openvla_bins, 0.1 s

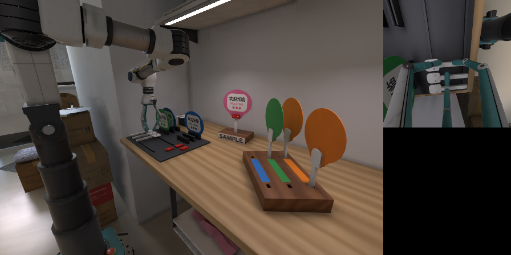R -244 10 1018, -3 97 25, -99 0 -13, 33, tips 0 -23 199, 20 11 200, -20 11 200. Base. Camera 1209, -4 -95 -31

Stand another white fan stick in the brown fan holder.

128 129 129 128 127 128 48 128 128 128 128 128 128 128 128 128 128 128 128
